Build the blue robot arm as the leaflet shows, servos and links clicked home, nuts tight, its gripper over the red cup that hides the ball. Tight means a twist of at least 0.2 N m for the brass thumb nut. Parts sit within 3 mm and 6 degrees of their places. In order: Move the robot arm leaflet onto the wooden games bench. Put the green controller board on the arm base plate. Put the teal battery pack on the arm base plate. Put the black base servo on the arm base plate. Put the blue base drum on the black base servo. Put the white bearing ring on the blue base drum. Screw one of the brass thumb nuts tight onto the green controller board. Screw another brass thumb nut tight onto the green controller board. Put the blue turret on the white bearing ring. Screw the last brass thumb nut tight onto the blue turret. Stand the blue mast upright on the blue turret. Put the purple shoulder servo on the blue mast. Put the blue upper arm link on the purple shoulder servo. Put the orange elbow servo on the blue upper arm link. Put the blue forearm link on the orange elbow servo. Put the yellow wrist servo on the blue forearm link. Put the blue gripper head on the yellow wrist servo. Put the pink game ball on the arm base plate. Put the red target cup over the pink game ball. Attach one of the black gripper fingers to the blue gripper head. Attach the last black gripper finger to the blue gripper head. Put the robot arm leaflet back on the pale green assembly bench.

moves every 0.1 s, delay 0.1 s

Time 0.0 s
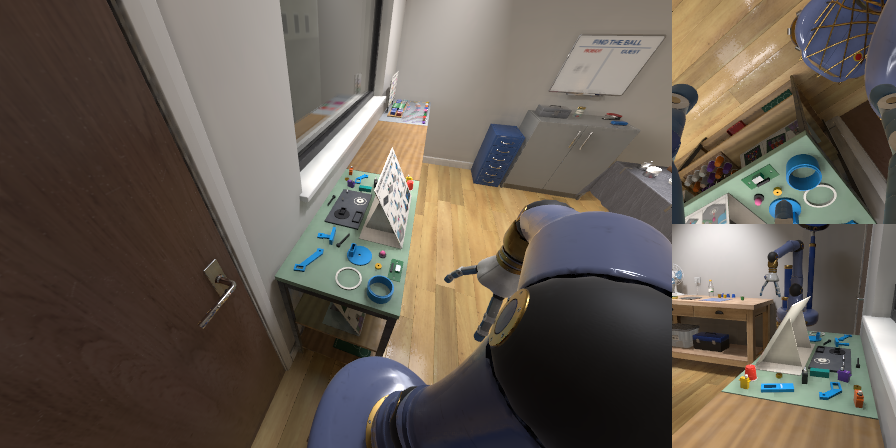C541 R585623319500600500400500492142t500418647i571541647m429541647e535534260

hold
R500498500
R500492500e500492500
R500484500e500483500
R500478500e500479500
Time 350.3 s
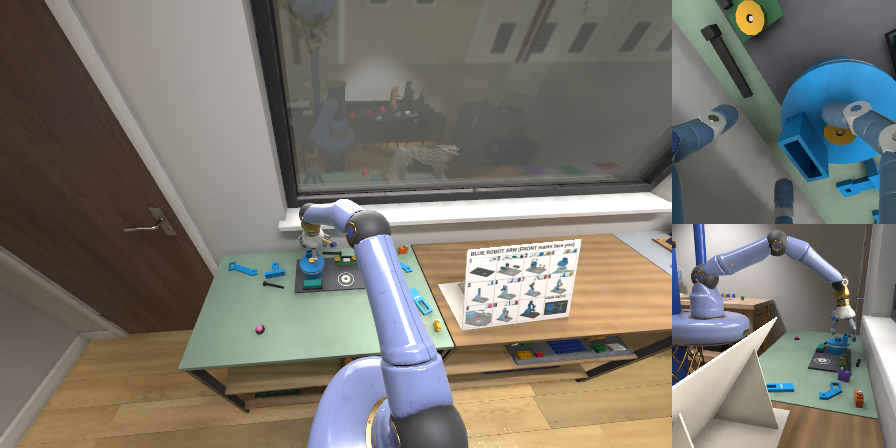C541 R477682413499597523418512445081t500450647i542519646m457525647e517584338

R488500495
R487499498i500507500
R488500503i496506500
R491500507i495505500
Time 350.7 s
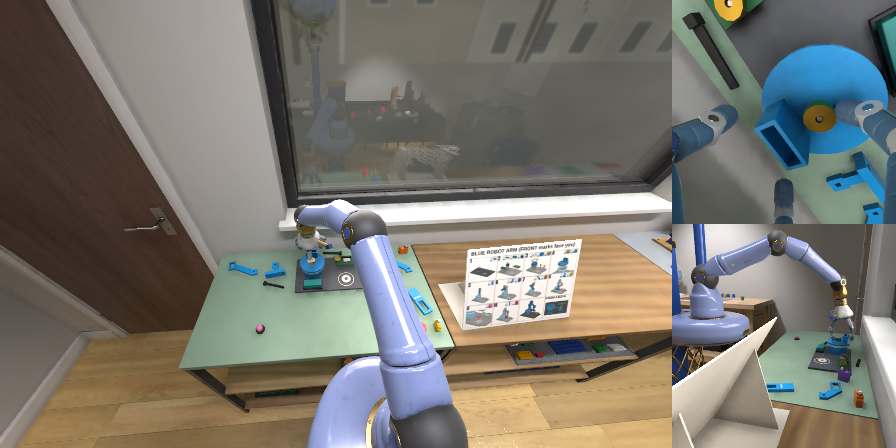C541 R472682411499597523418512445087t500450647i547526647m457525647e515584338

R495500509i495501500
R497499510i496498500
R494496506i498496500
R492492501
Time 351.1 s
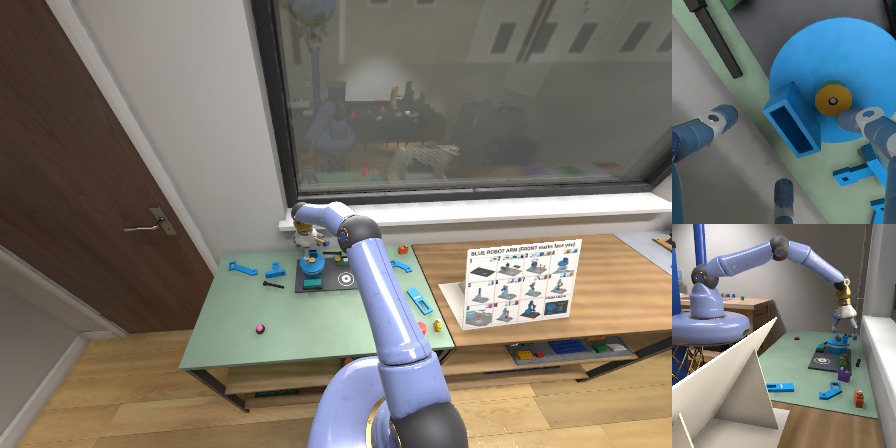C541 R470682415499597523417512445085t500450647i543529647m457525647e513588339

R504491495i500496500
R520492493i500498500
R528497501
R525502510
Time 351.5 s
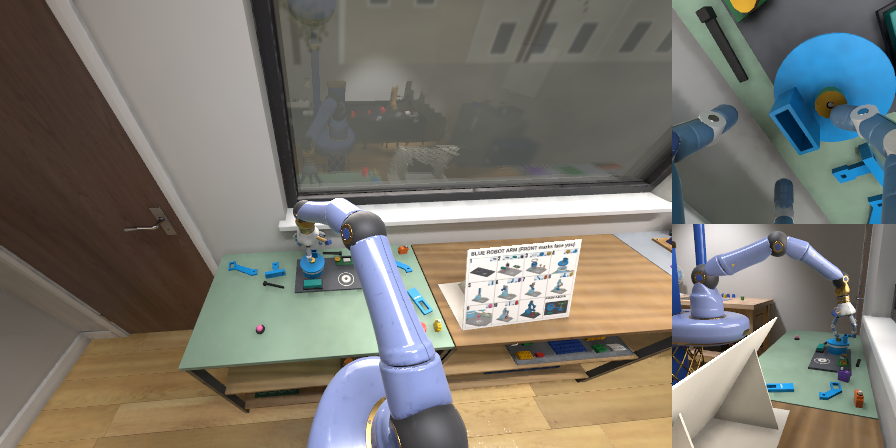C541 R474679414499597523417512445084t500450647i543525647m457525647e515584338

R514507511
R504509505
R496506498
R492503493
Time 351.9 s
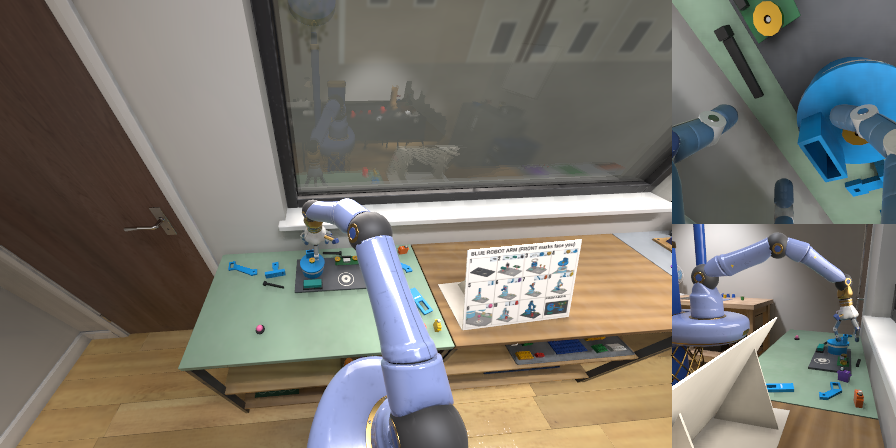C541 R479682417499597523417512445084t500450647i543525647m457525647e518586340

R493502490i501501500
R495502488i502505500
R494501489i504507501
R491501491i504508501
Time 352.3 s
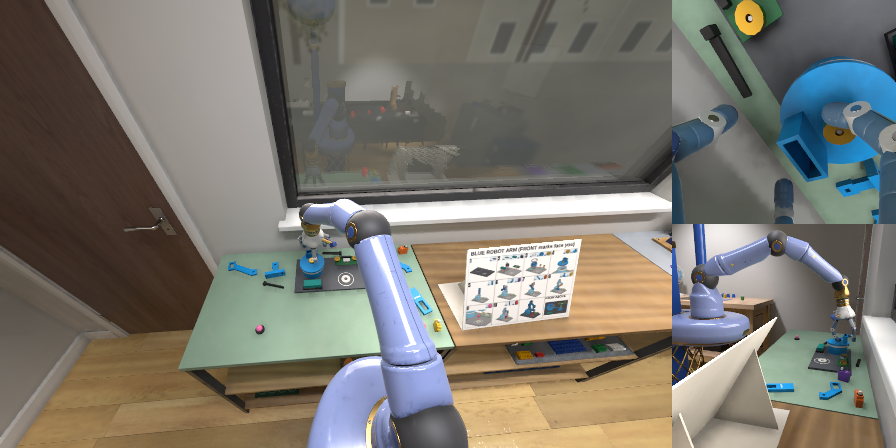C541 R477682413499597523418512445081t500450647i542519646m457525647e517584338

R488500495i502508500
R487500499i500507500
R489499503i496506500
R492499507i496503500
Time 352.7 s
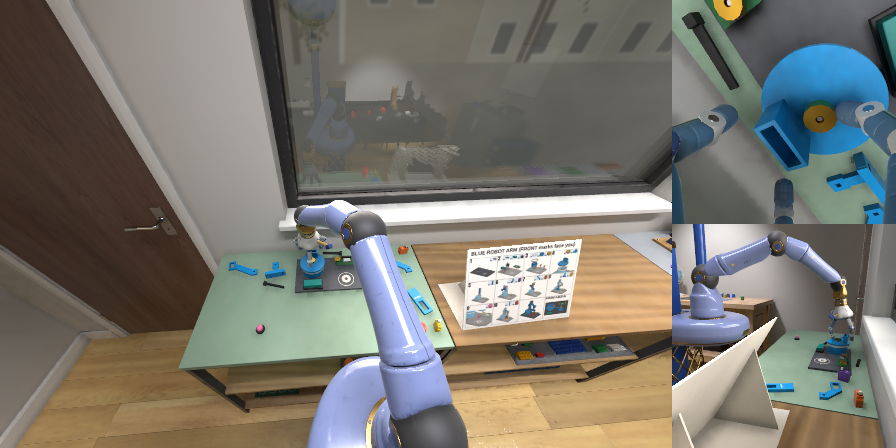C541 R472682411499597523418512445087t500450647i548527647m457525647e515584338

R495500509i495501500
R496499510i497497500
R493494507i497496500
R489489502i498496500
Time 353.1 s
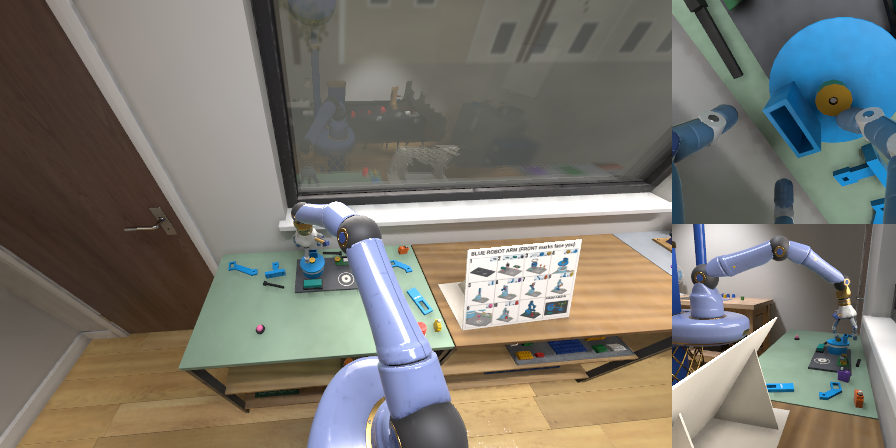C541 R470682415499597523417512445085t500450647i543529647m457525647e513588339

R491492499i500497500
hold
R500499500
hold
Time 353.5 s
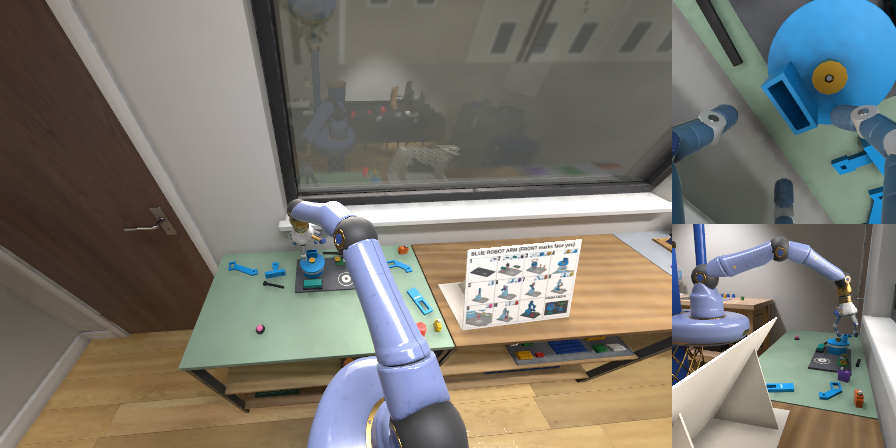C541 R467679415499597523417512445084t500450647i543525647m457525647e511589338

R503499499
R513499495
R525498493
R528500501
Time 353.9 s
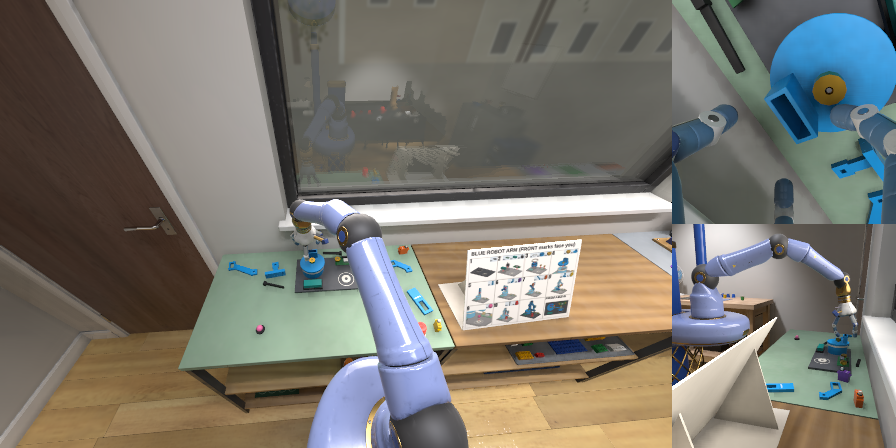C541 R471679414499597523418512445084t500450647i543525647m457525647e513586338

R525503510
R514507511
R504509505
R496507498
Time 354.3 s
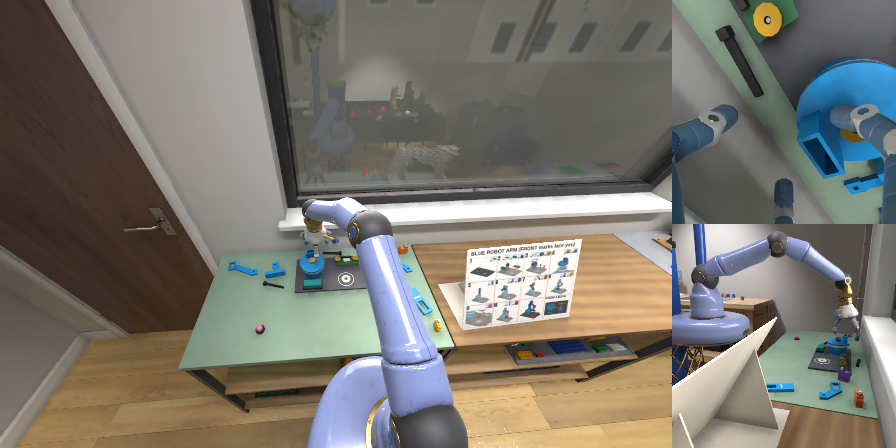C541 R479681417499597523418512445084t500450647i543525647m457525647e518586339

R492503493
R494501490
R495500489
R493500489i501506500
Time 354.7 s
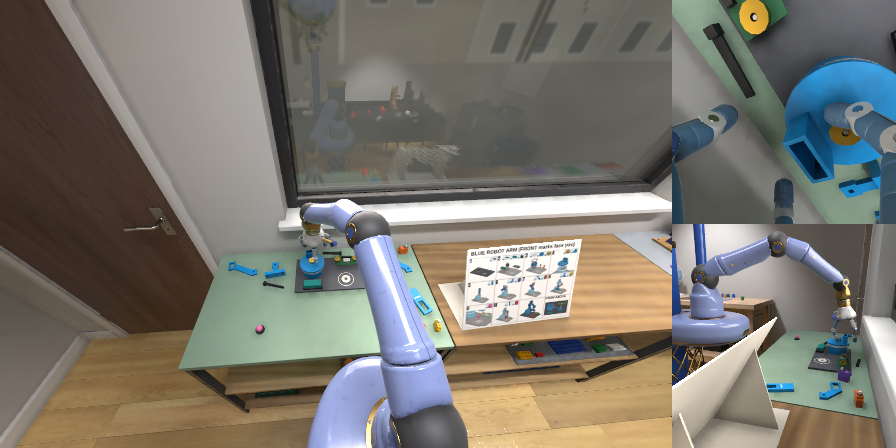C541 R477682414499597523418512445082t500450647i542520646m457525647e517585339

R491500491i502507500
R488499495
R487499499i499507500
R488500503i496506500
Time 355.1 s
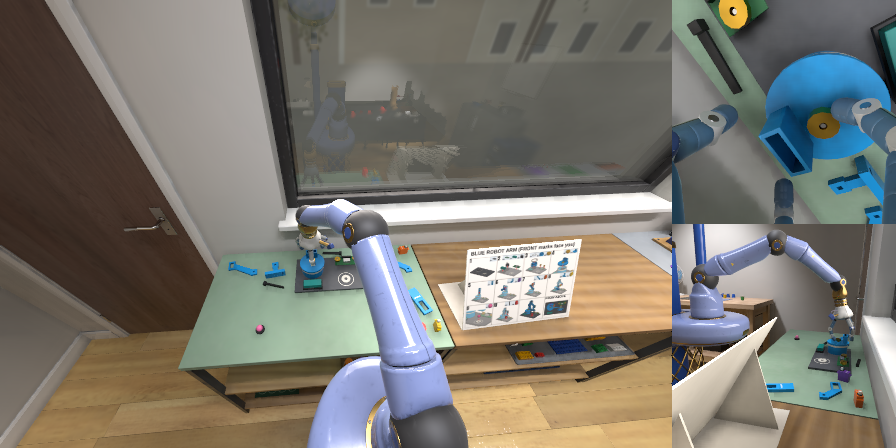C541 R474682411499597523418512444086t500450647i548524646m457525647e516583338

R490500507i494504500
R495500509i495501500
R497498510i495499500
R493494506i498497500
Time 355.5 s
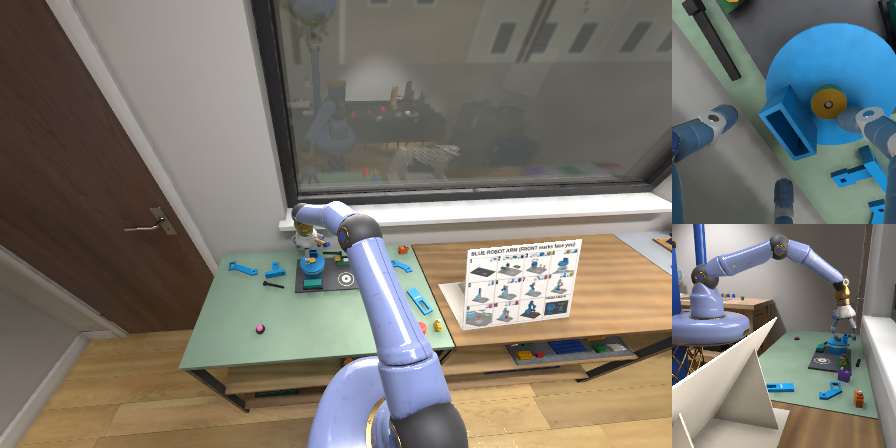C541 R470682414499597523418512445086t500450647i543530646m457525647e513587338

R488489502
R491491500i501496500
hold
hold
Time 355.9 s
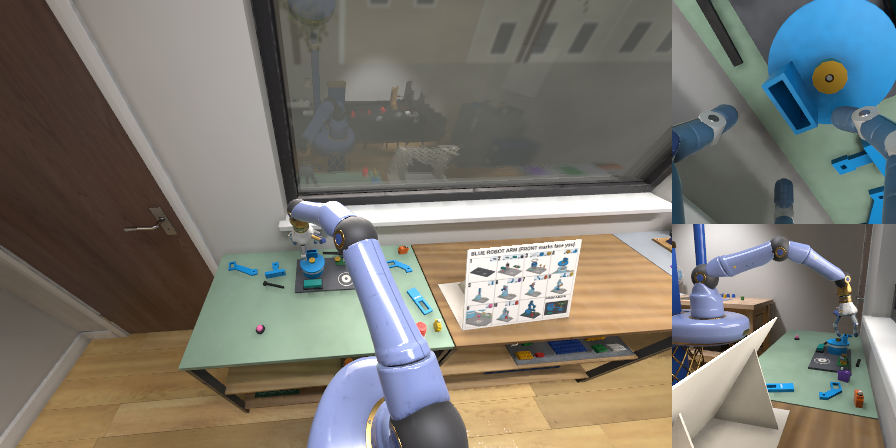C541 R467679415499597523417512445084t500450647i543526646m457525647e511589339

hold
R514499495
R526498492
R529499500
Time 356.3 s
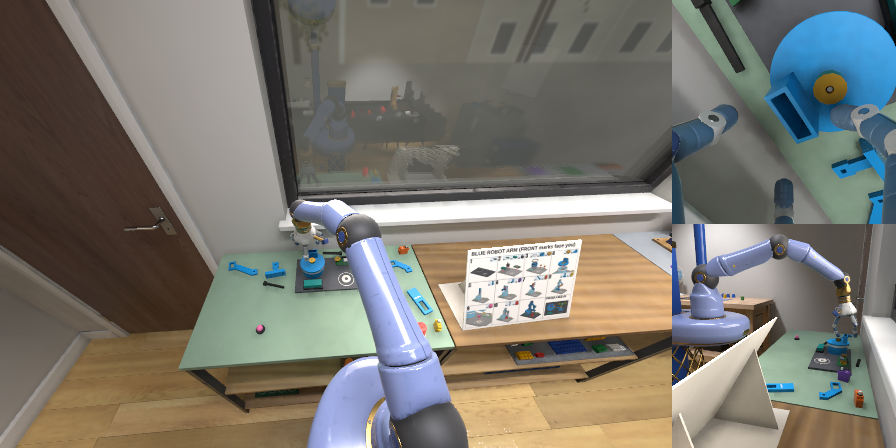C541 R471679414499597523418512445084t500450647i543525646m457525647e513587338

R524504510
R514508511
R506509506
R501505502
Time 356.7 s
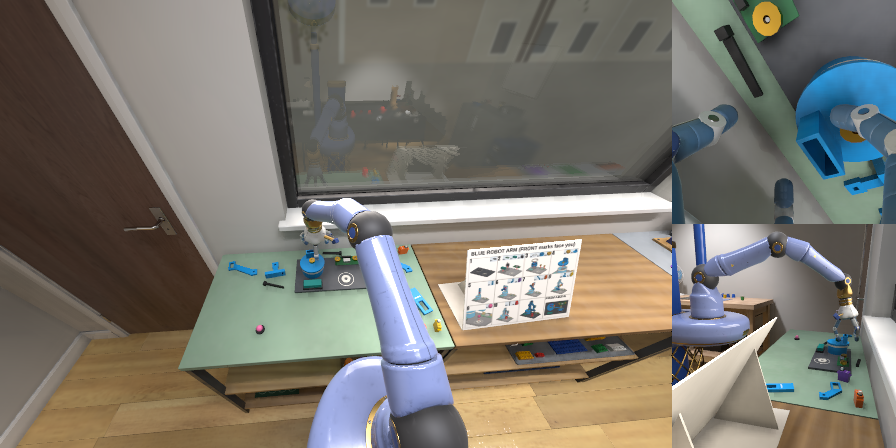C541 R479681417499597523418512445084t500450647i543525646m457525647e518585339

hold
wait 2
R499500499
R497500498
R496501496
